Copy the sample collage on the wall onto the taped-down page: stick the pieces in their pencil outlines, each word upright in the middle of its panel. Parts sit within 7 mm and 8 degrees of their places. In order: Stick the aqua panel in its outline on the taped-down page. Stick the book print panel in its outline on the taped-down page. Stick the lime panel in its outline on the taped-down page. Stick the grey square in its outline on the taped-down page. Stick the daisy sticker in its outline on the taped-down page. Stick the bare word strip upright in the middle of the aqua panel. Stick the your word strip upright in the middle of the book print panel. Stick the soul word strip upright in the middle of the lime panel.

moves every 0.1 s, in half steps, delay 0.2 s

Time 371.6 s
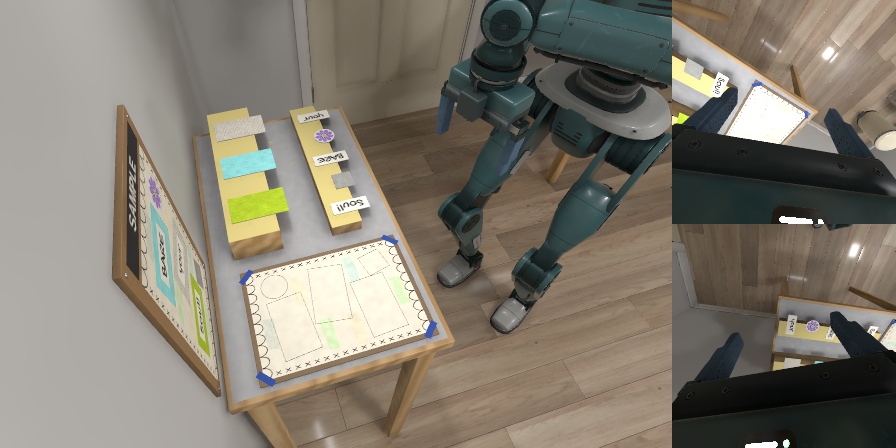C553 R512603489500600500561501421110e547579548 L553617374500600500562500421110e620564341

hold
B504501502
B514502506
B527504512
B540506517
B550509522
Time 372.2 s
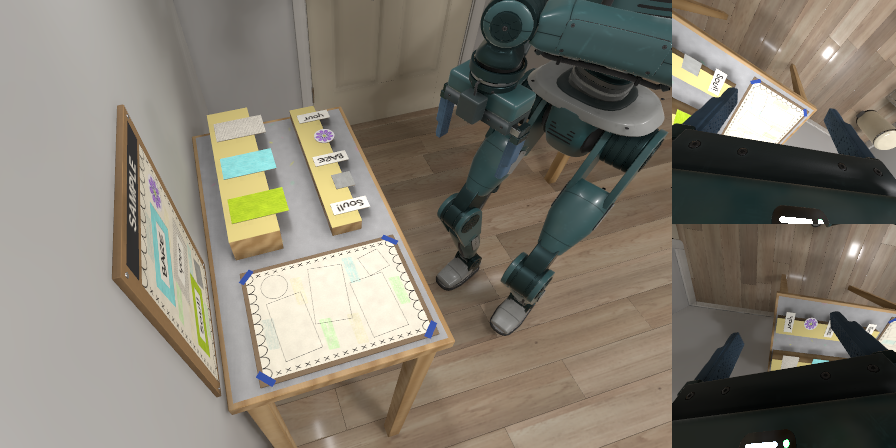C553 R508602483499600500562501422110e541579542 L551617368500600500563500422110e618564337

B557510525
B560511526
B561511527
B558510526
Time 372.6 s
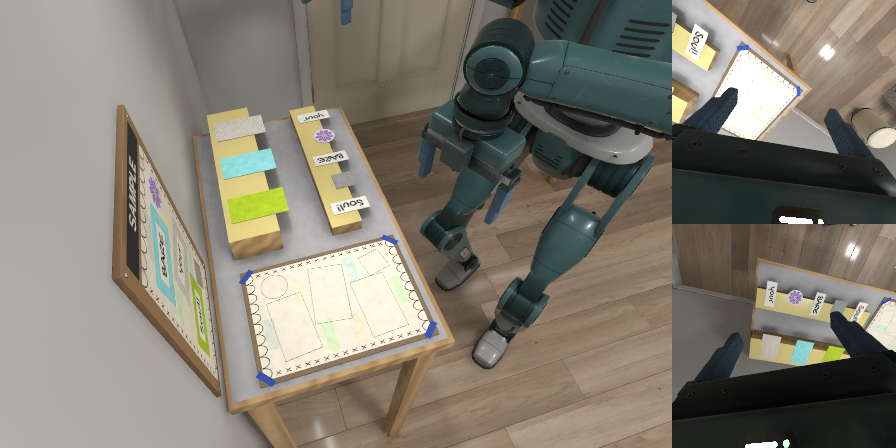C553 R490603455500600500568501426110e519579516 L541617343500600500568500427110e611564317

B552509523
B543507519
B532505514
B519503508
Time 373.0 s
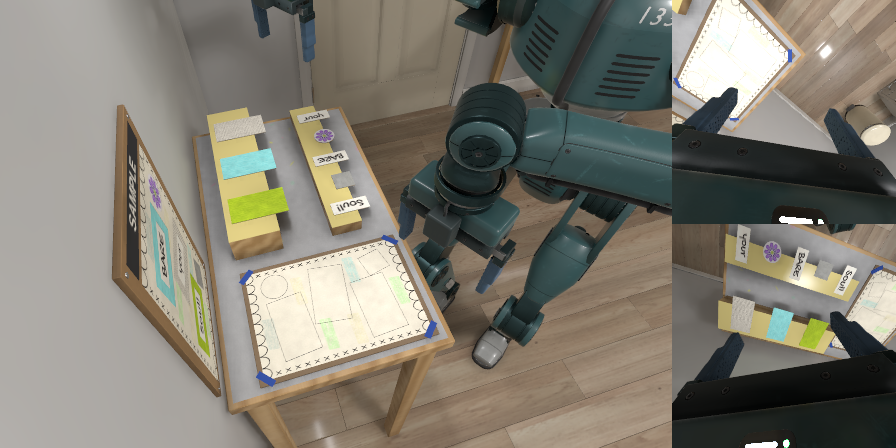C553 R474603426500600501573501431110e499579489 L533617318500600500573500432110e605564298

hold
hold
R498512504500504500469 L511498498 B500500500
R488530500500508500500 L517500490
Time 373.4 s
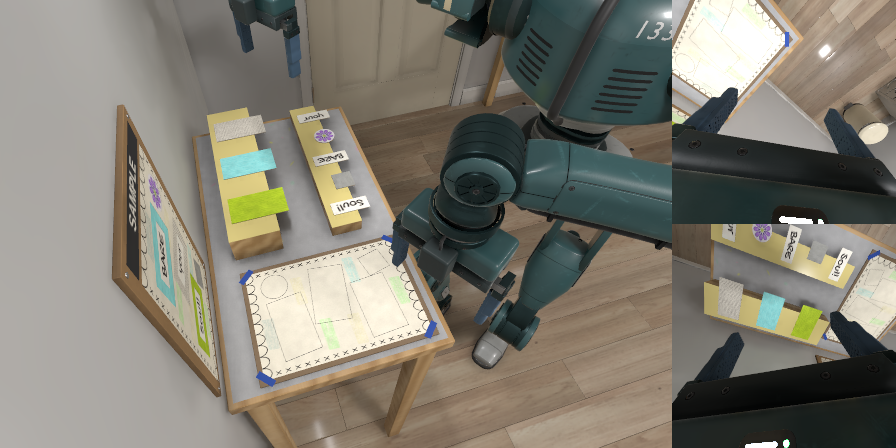C553 R471603420500600500574501432110e495579484 L532617313500600500574500433110e604564294

R481550495500514500500 L528502481
R476564498500518500500 L542500477
R470580501500522500500 L554498473
R465594500500528500500 L560500469
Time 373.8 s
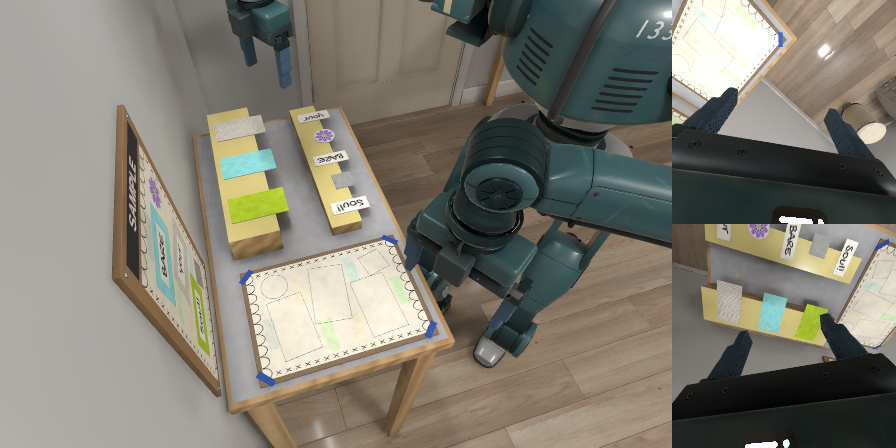C553 R467613420500600501567501426079e497577485 L538617310500600500574500433110e610564290

R461602498498530501500 L566500465
R461602498498528501500 L566500465
R462602499498528501500 L566500465
R461598498500528500500 L561500466
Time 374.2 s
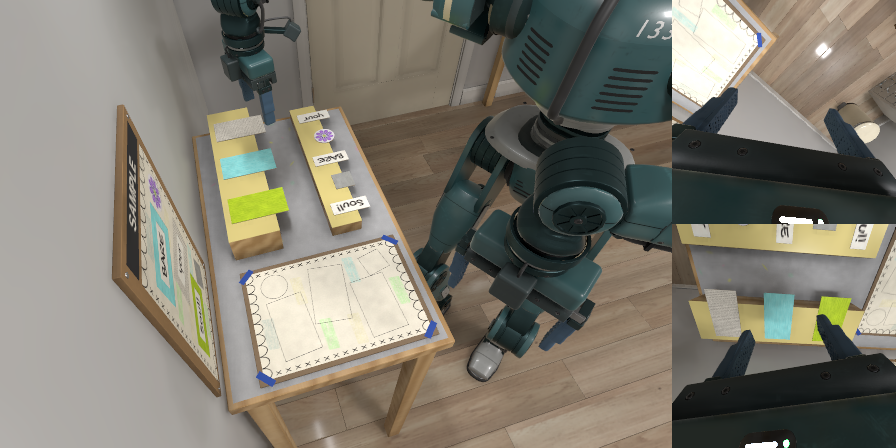C553 R459634420500600500550500413079e496580484 L552617303500600500574500433110e625565285

R466588497500526500500 L556500469
R473572498498520501500 L546500475e549496496
R479554501498514501500 L534500482e538496498
R486536499501510502500 L523500488
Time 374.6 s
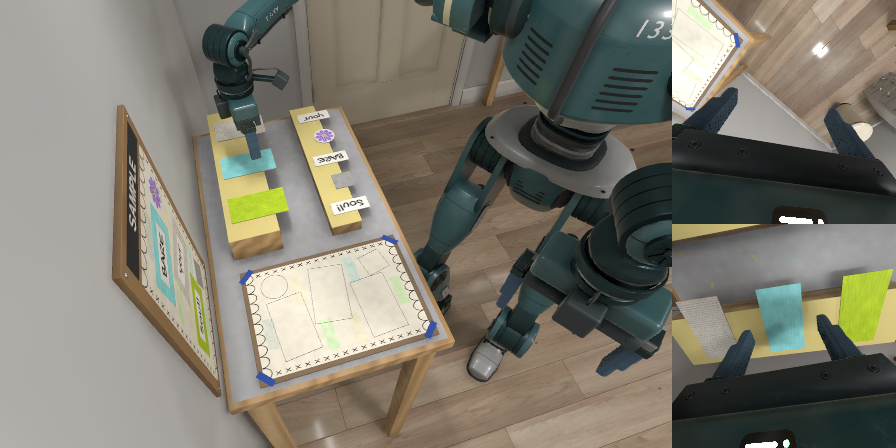C553 R452653419500600500533500405079e493588480 L564617296500600500574500433110e638566283

R493518497501506502500 L513500495
hold
hold
hold
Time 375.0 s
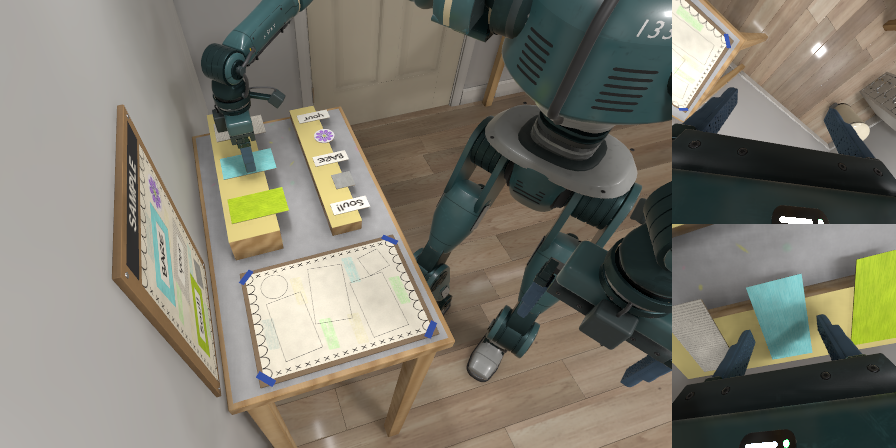C553 R450658419500600500528500404079e493591479 L568617295500600500574500433110e641566283

R496514500
R493528500
R497530499
R500520500
R500508500
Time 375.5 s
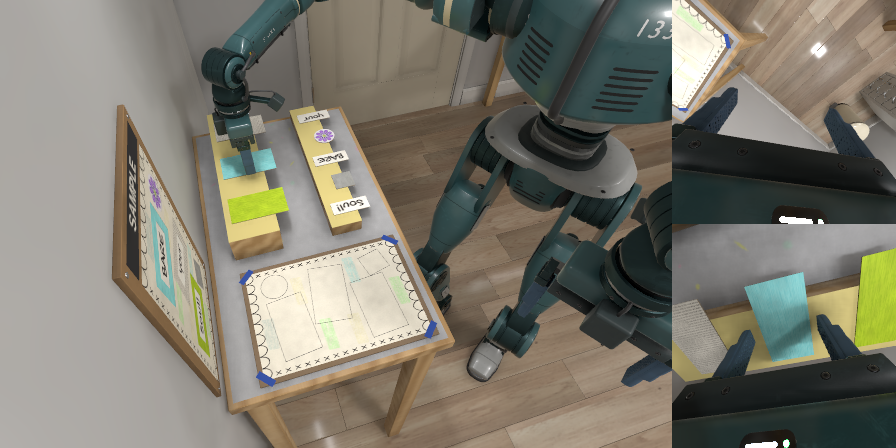C553 R449662419500600500528500404079e493593478 L567617295500600500574500433110e641566283

R499502498
hold
R499502498500500500477
hold
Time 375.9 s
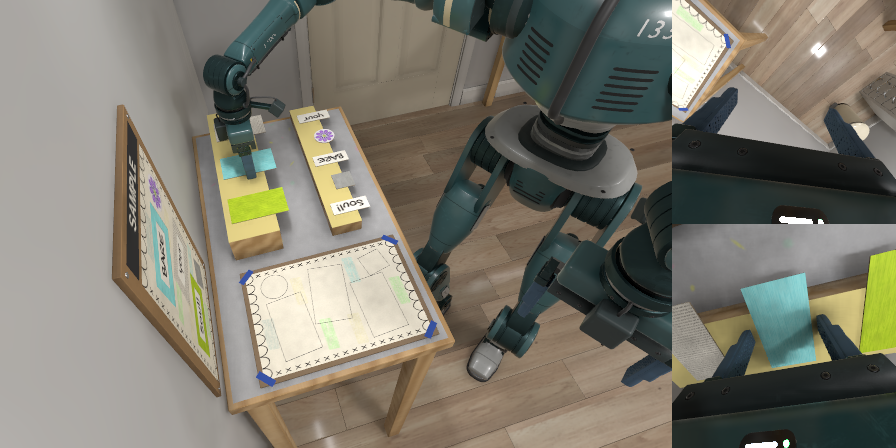C553 R449663419500600500528500404079e493593478 L567617295500600500574500433110e641566283

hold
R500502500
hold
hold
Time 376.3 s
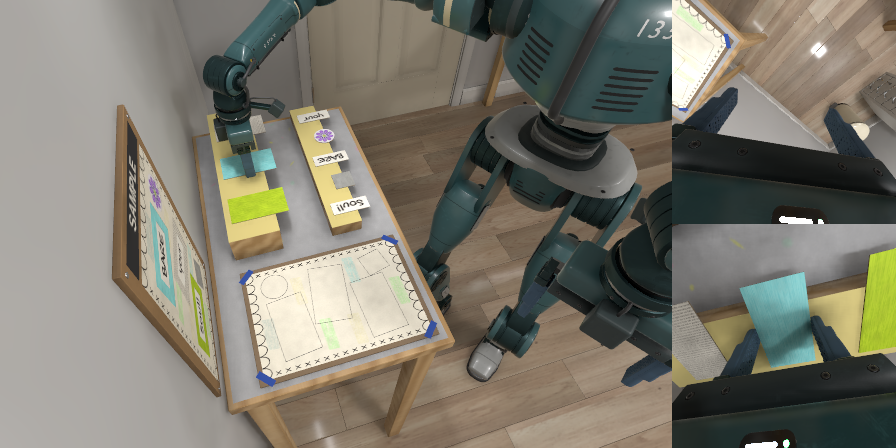C553 R449663419499600500528501404065e493594478 L567617295500600500574500433110e641566283

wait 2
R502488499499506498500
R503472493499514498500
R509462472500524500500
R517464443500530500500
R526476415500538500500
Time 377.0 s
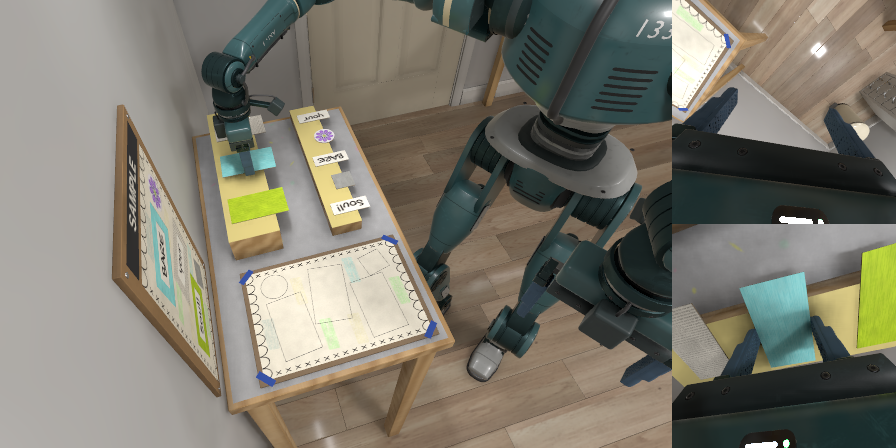C553 R449660418500600500521500402065e492593477 L567617295500600500574500433110e641566283

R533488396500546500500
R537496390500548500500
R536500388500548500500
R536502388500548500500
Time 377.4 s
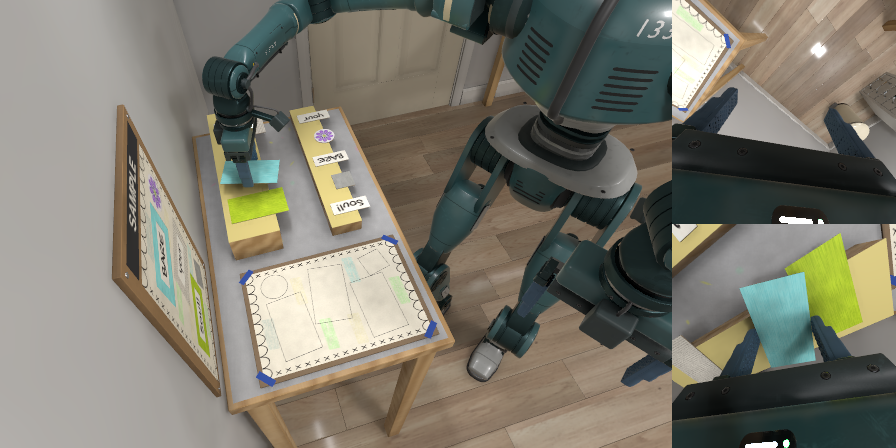C553 R456655399500600500490500400065e488604463 L567617295500600500574500433110e641566283

R537502390500548500500
R538502389500548500500
R537502390500548500500
R537510390498548501500
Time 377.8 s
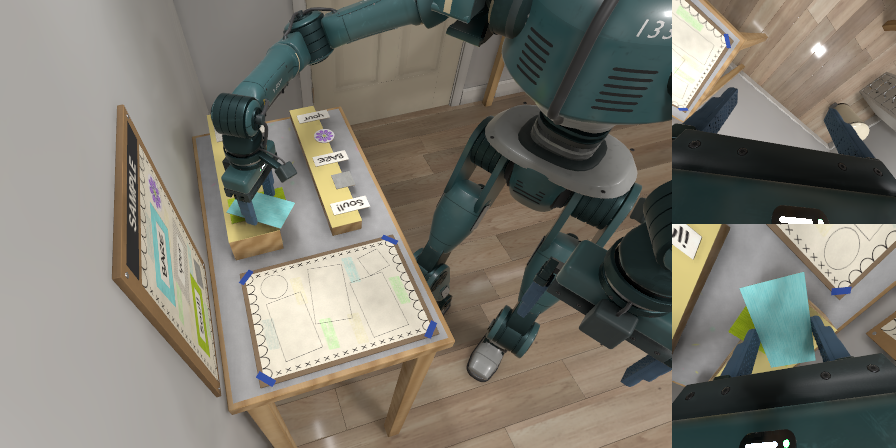C553 R464656374500600500456500410065e487613441 L567617295500600500574500433110e641566283

R537520390498548501500
R533536396500548500500
R530548403500548500500
R528552418498542501500
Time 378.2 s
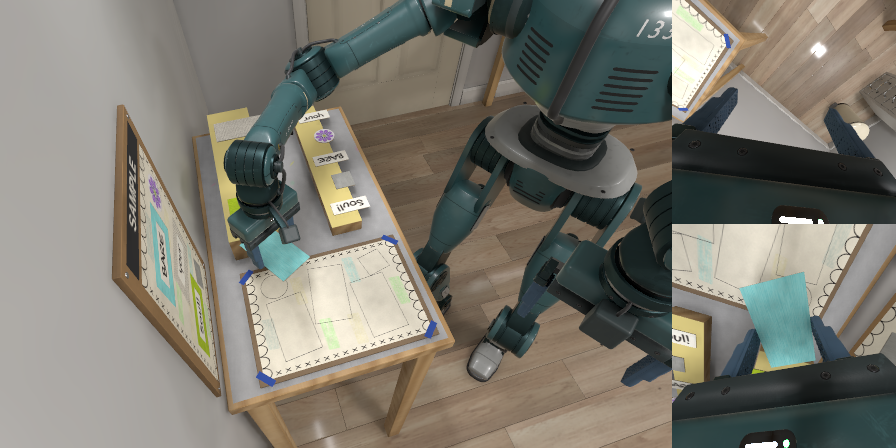C553 R471659350500600500427500432065e491617419 L567617295500600500574500433110e641566283

R523550433498534501500
R515538451498526501500
R509526469498518501500
R503514486
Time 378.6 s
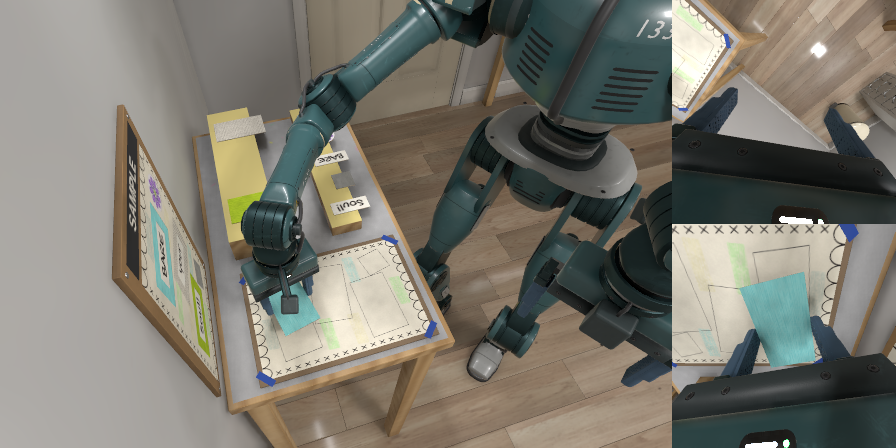C553 R477670334500600500410500456065e498619404 L567617295500600500574500433110e641566283

hold
R500500500500500500500
hold
R500502500
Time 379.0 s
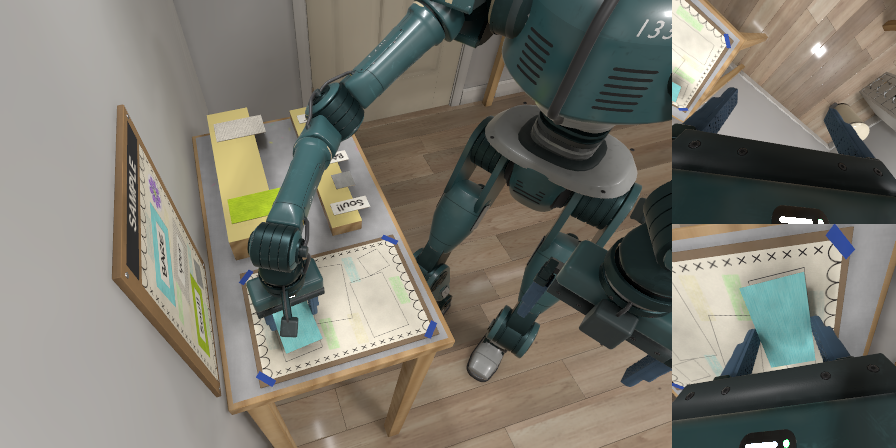C553 R478672331500600500408500462065e499619403 L567617295500600500574500433110e641566283

R498512501500502500500
R497522499
R496526498500502500500
R499526498
R500520500
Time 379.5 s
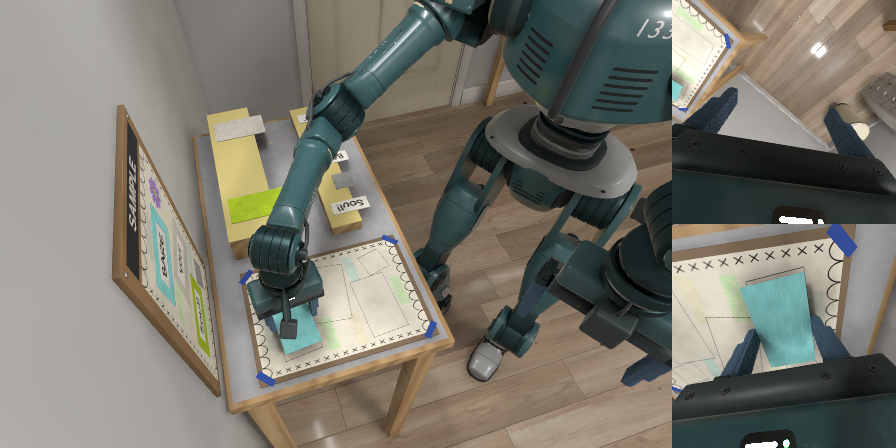C553 R477675330500600500407500463065e500620402 L567617295500600500574500433110e641566283

R500514500500500500510
R500508500500500500507
hold
hold
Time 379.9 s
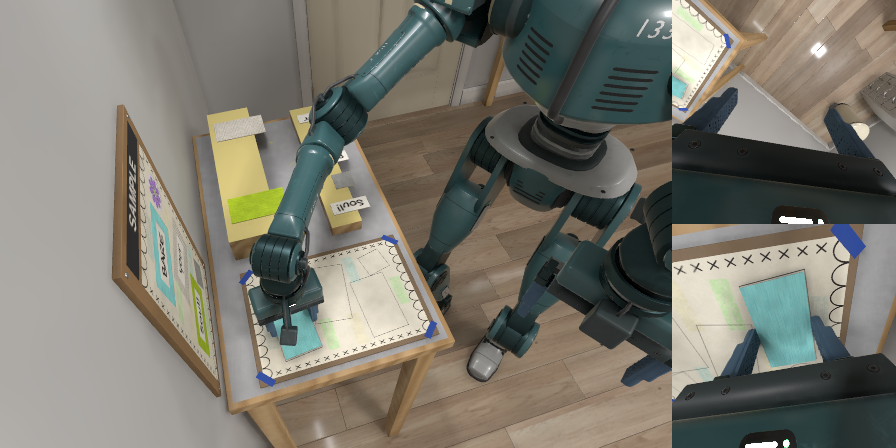C553 R477679330500600500407500463070e501621401 L567617295500600500574500433110e641566283

hold
hold
R500494500
R500486500500500500472
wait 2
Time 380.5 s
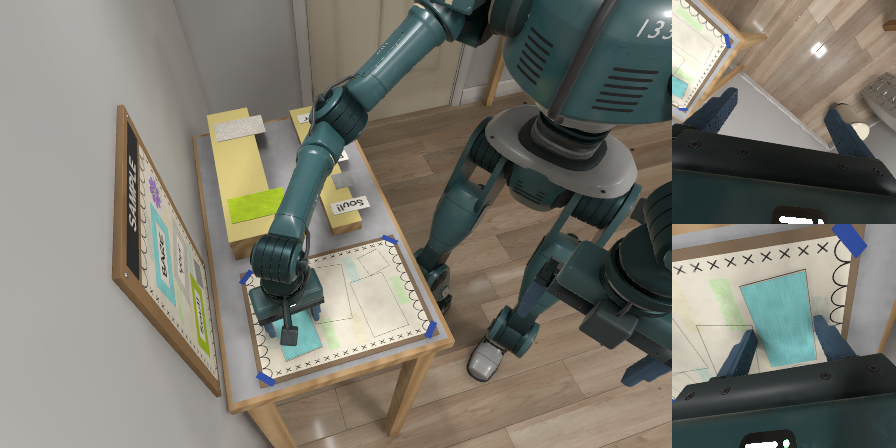C553 R477678330500600500407500463070e500620402 L567617295500600500574500433110e641566283

hold
hold
hold
hold
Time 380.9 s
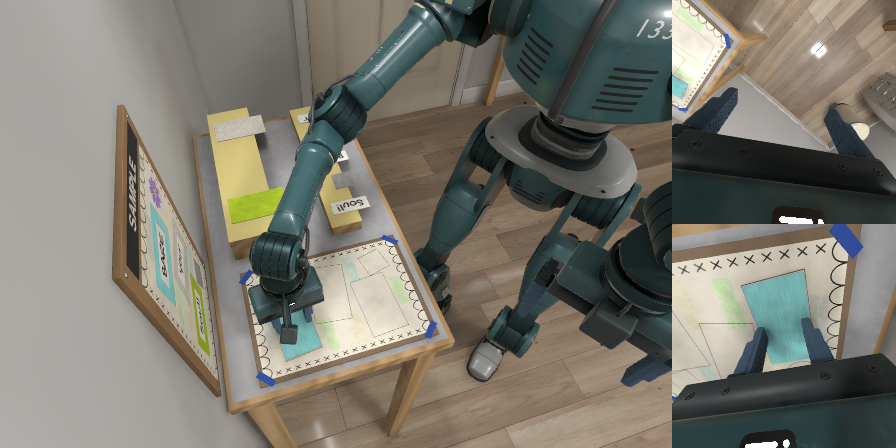C553 R477678330500600500407500463044e500620402 L567617295500600500574500433110e641566283

R500512500
R500522500
R500516500
R500514500
hold
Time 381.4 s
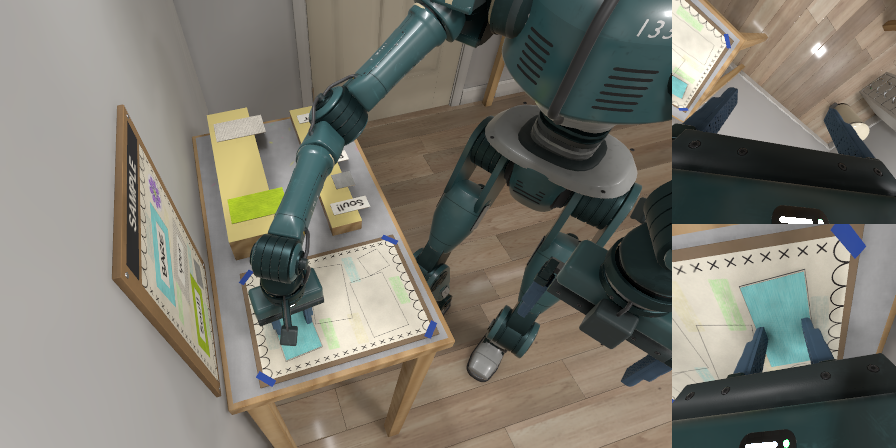C553 R477679330499600500407499463044e501620401 L568617295500600500574500433110e641566283

hold
R500498500
R499482503500498500535e499502505
R493460516500490500500e486498520
R488442535500480500500e472492540
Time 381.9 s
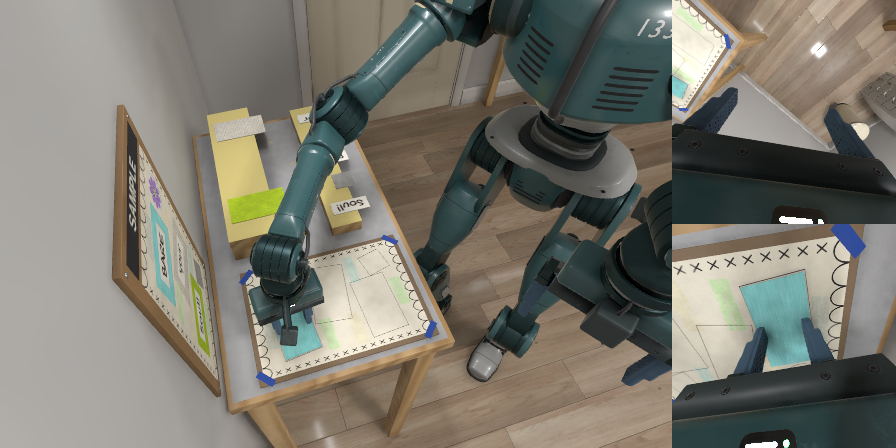C553 R477678330500600500407500463045e500620402 L567617295500600500574500433110e641566283

R478436564500470500500e461490567
R470436590500462500500e458488590
R468446606500460500500
R465456614500460500500
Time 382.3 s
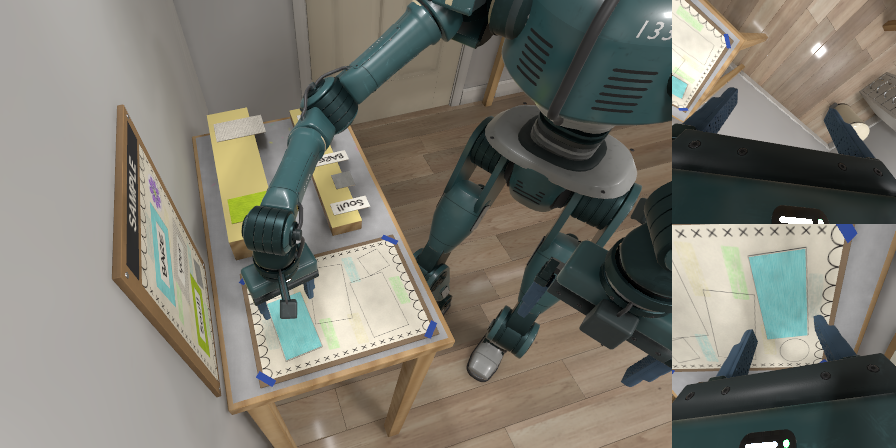C553 R474666341499600500415499447079e493619415 L567617295500600500574500433110e641566283

R465472617502458499500
R462484620501458497500
R462492623501460497500
R462496620502460499500
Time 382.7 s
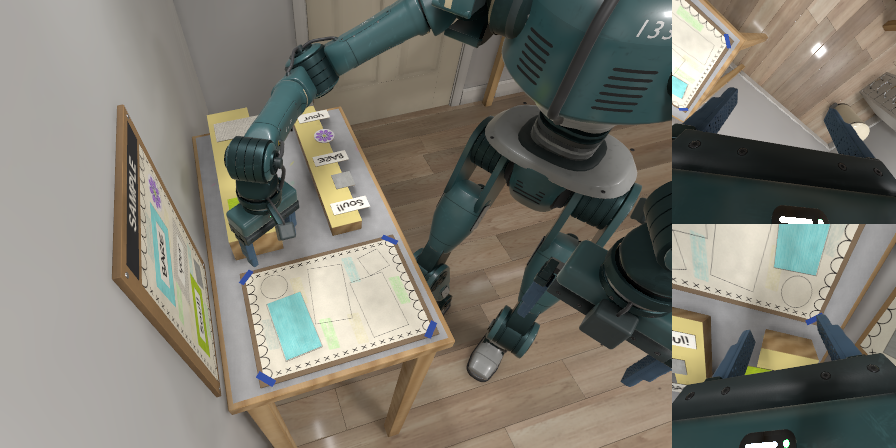C553 R466657365499600500435499424079e487614440 L567617295500600500574500433110e641566283

R462500620502460499500
R463500618500460500500
R462498620500460500500
R462498623500460500500
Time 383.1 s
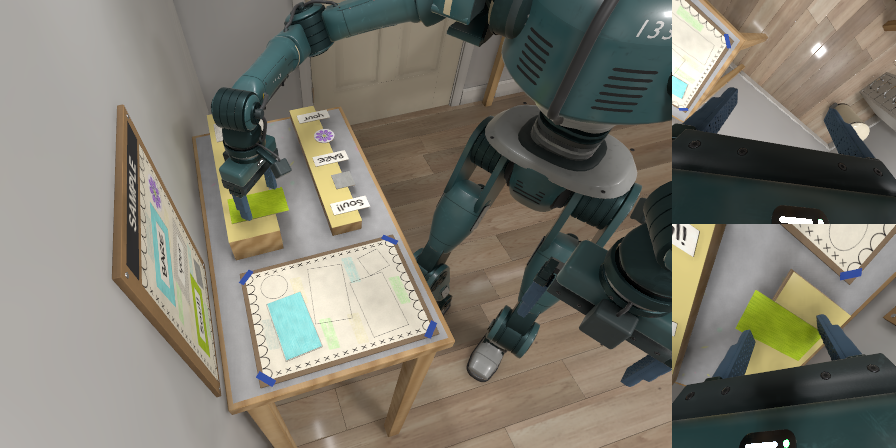C553 R458657391500600500461500408079e488604463 L567617295500600500574500433110e641566283

R463498622500460500500
R464498619500460500500
R462498620502458499500
R463502618502460499500
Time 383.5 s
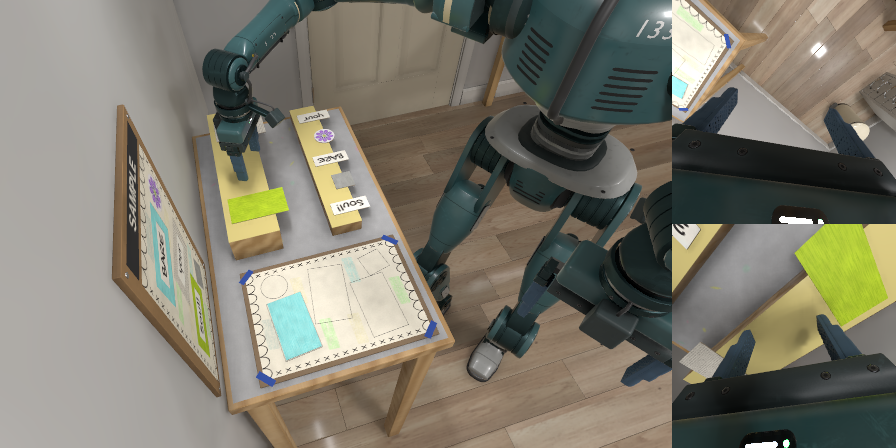C553 R450656418499600499491499400079e494589480 L567617295500600500574500433110e641566283

R468506603500464500500
R472510586500470500500
R481514565500478500500
R488516542501486502500
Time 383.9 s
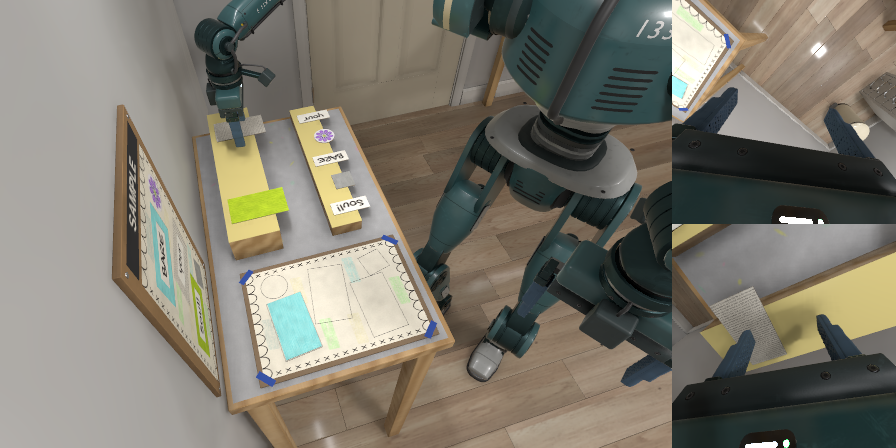C553 R443656441500600500519500402079e498577486 L567617295500600500574500433110e641566283

R495510519501492502500
hold
hold
hold
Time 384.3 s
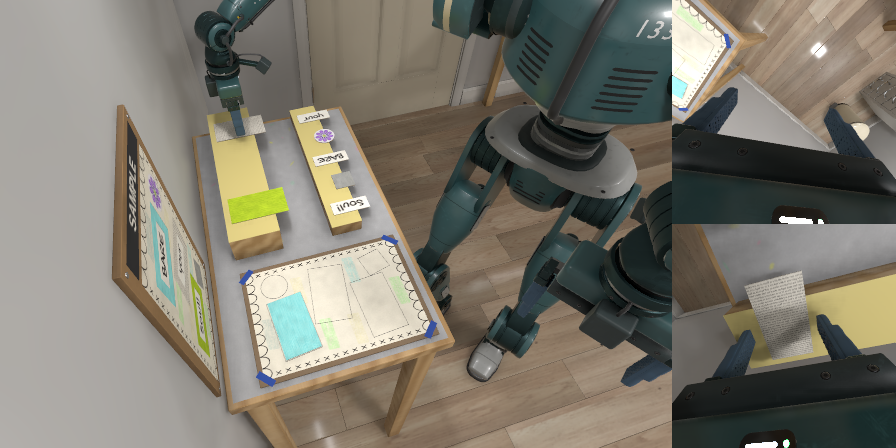C553 R440659449499600500528500404079e498575487 L567617295500600500574500433110e641566283

hold
hold
hold
R499500498
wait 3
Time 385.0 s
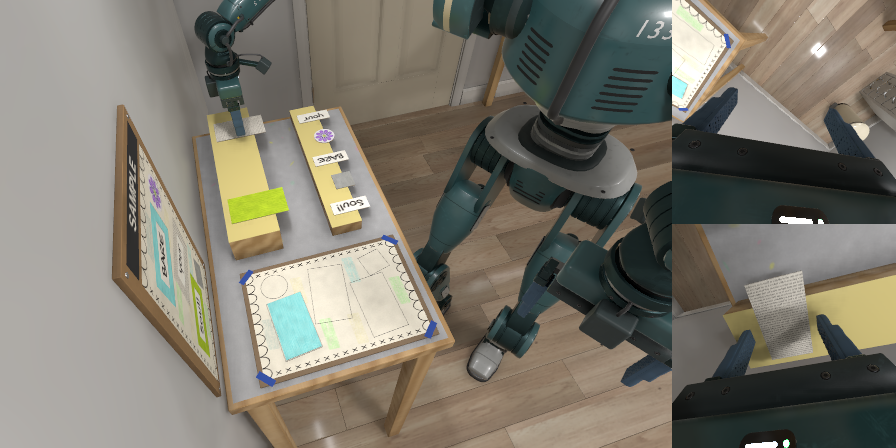C553 R440659449499600500528500404079e498575487 L567617295500600500574500433110e641566283

R500514500
R500526500
R500524500
R500516500
hold
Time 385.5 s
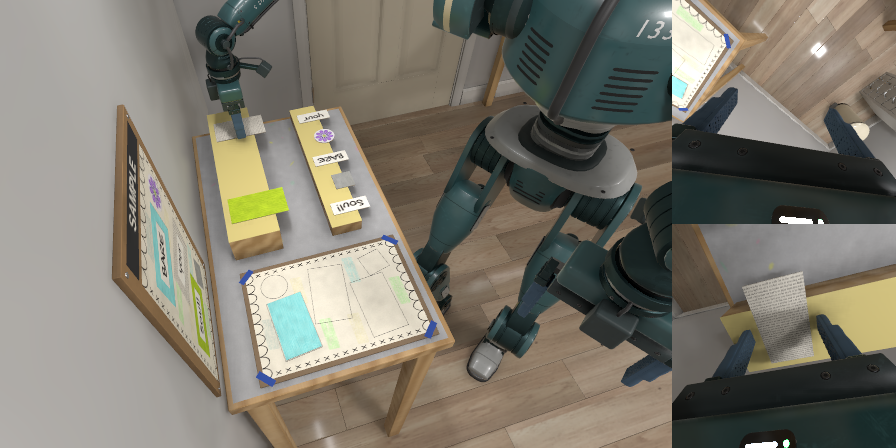C553 R440662449499600500528500404079e497577486 L567617295500600500574500433110e641566283

R502506499499500498477
hold
R502506499499500498500
hold
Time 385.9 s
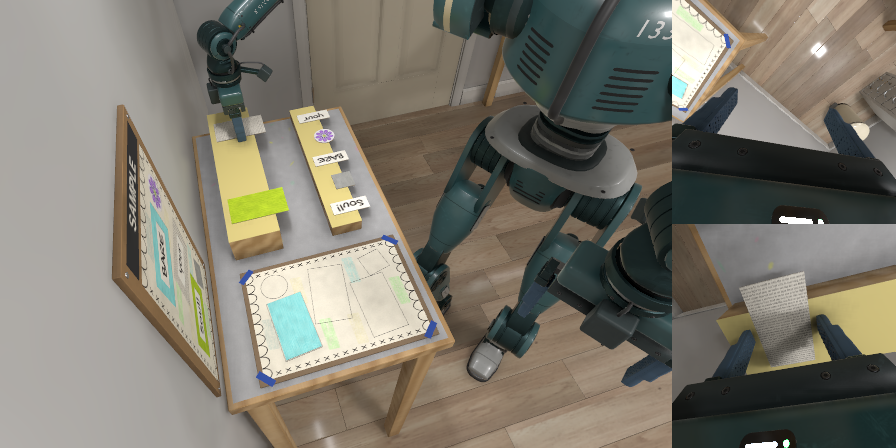C553 R440663449499600500528501404072e497578486 L567617295500600500574500433110e641566283

hold
hold
hold
hold
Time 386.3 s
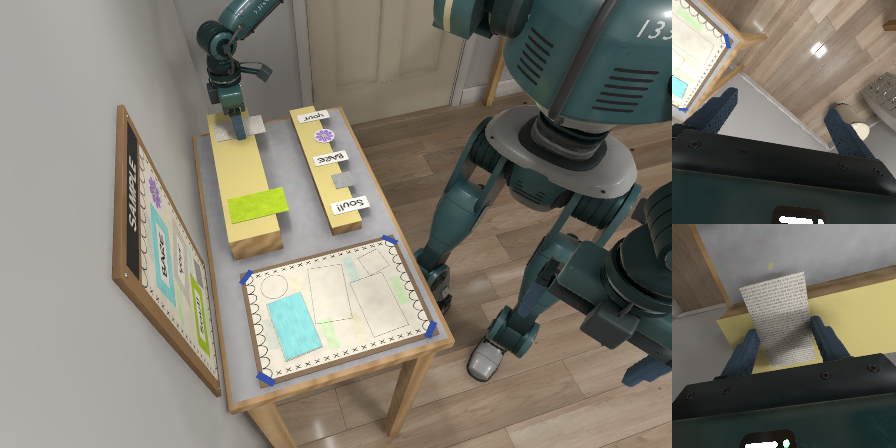C553 R440663449499600500528500404065e497578486 L568617295500600500574500433110e641566283

R502488499499506498500
R507472491499514498500
R517462466500524500500
R530464438500532500500
R544476411500540500500
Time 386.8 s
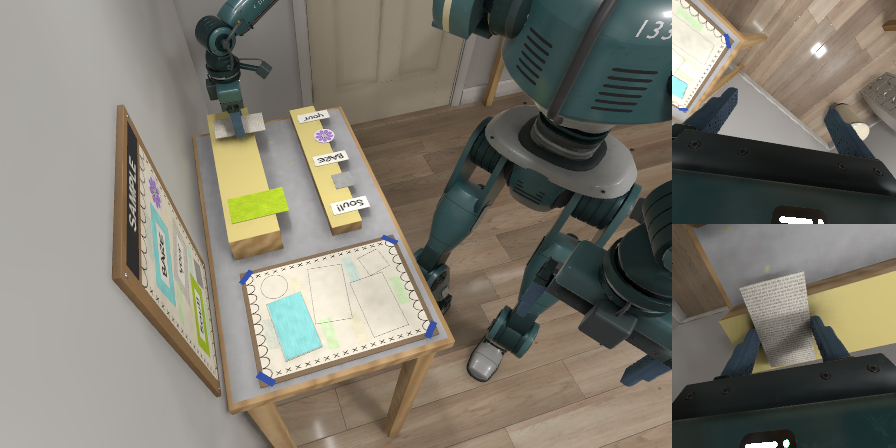C553 R442658446500600500518500402065e498576487 L567617295500600500574500433110e641566283

R556490392500546500500
R560498385500548500500
R559500383499550498500
R559500383499550498500
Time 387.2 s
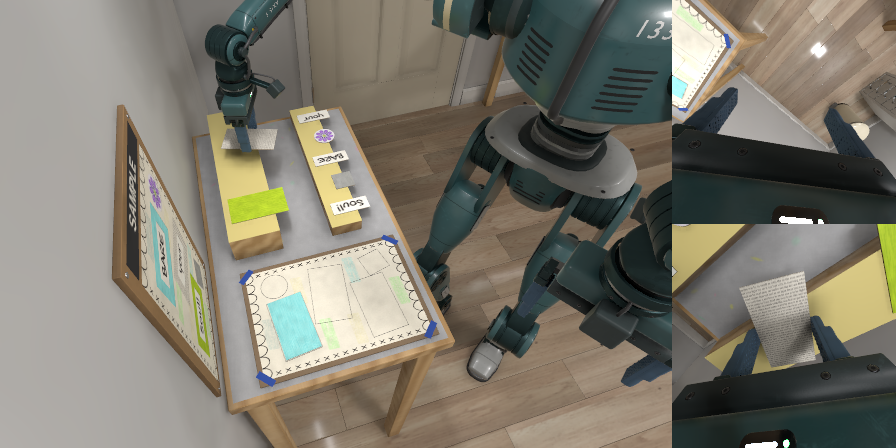C553 R453655424499600500485500401065e495584483 L567617295500600500574500433110e641566283

R559500383500550500500
R560500385500550500500
R561502384500550500500
R559502383500550500500
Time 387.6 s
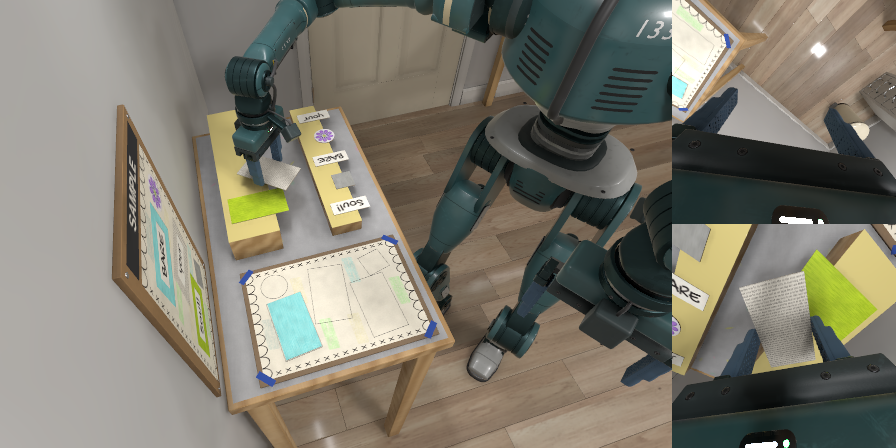C553 R466656398500600500450500413065e490602469 L567617295500600500574500433110e641566283

R560502382500550500500
R560502382500550500500
R561508387499550498500e500528391
R557530393499550498500e509524399
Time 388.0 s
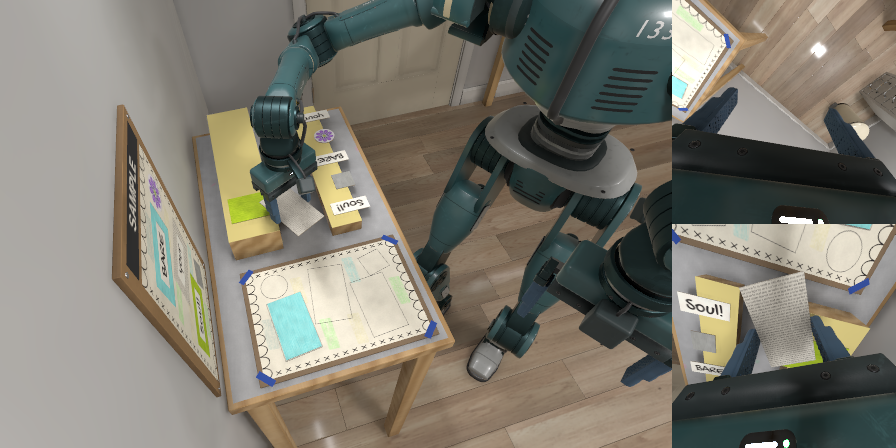C553 R479656373500600500422500438065e489616445 L567617295500600500574500433110e641566283

R552552399498548501500
R540566423498542501500
R530570445498536501500
R518558468500528500500
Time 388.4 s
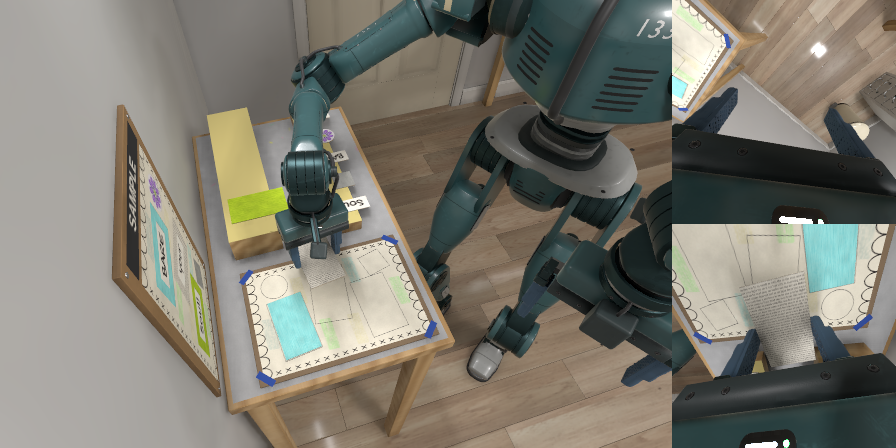C553 R490666352500600500405500469065e493622425 L567617295500600500574500433110e641566283

R512542481500518500500
R504520491497508499500
R501506497
R498502501500502500500
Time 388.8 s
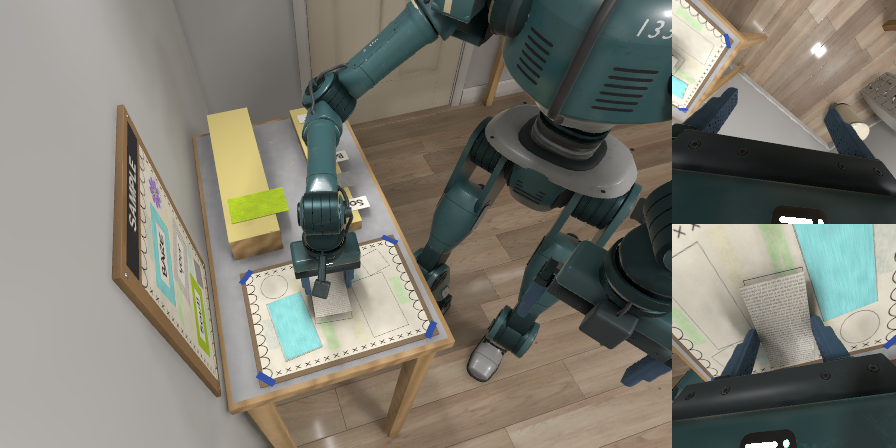C553 R493675347500600500401500483065e496626421 L567617295500600500574500433110e641566283

hold
R500500500
R500500500
R502510499
R502522499
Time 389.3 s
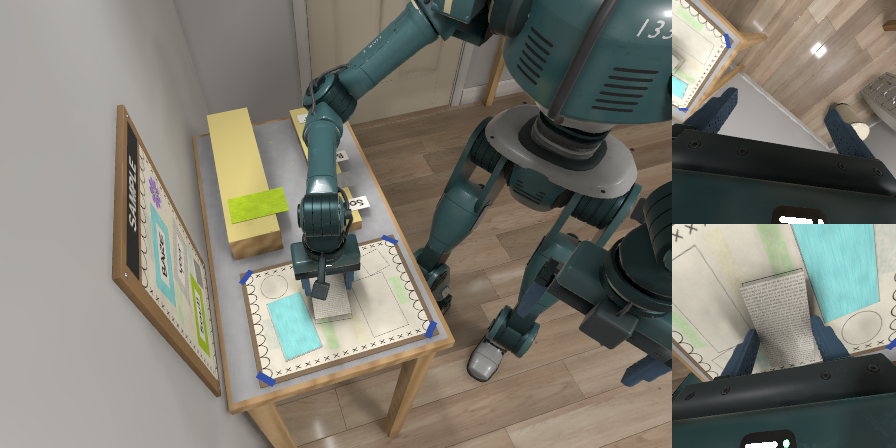C553 R493675347500600500401500484065e497626421 L567617295500600500574500433110e641566283

R502522499
R500514500500502500510
R500508500500502500507
hold
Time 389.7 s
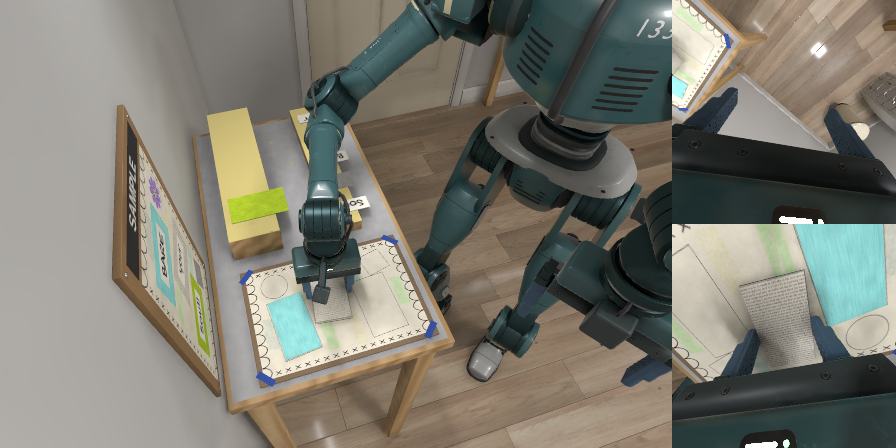C553 R493679346500600500401500484065e497627421 L567617295500600500574500433110e641566283

hold
hold
hold
R498494501
R498488501500500500472
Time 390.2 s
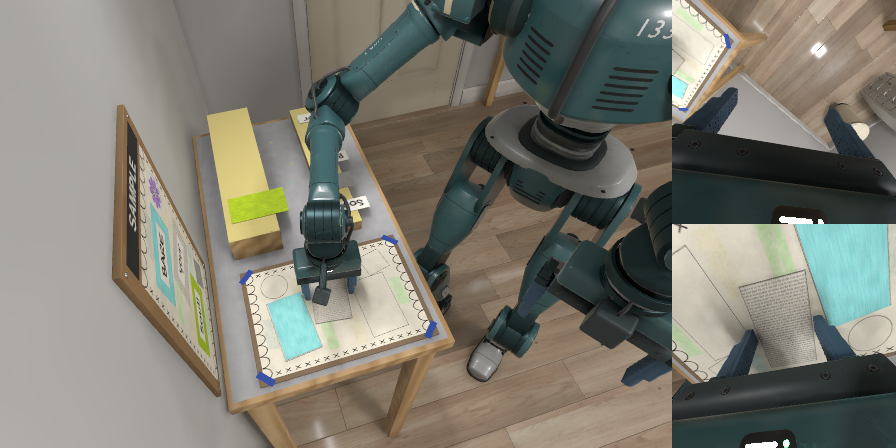C553 R493679346499600500401499485071e498627421 L568617295500600500574500433110e641566283

R499488498
hold
hold
hold
